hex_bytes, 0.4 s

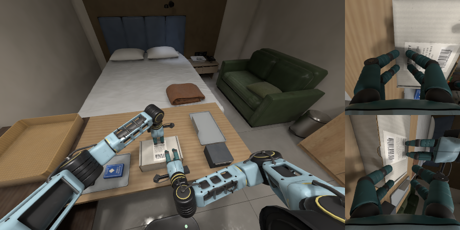R -9 541 256, -22 47 86, -12 -88 46, 38, tips 19 -28 131, 19 27 131, -19 26 131, -19 -27 131. L -80 572 376, 0 100 7, 18 6 -98, 11, tips 19 14 131, 19 -14 131, -19 -14 131, -19 19 133. Base. Camera 1458, 0 71 71, 100 0 0

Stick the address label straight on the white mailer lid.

3DA9117F980E961762A3980080080080080080080080080080080080080794986678C8007FEE558008008008008008008008008008007BE7EE800800800
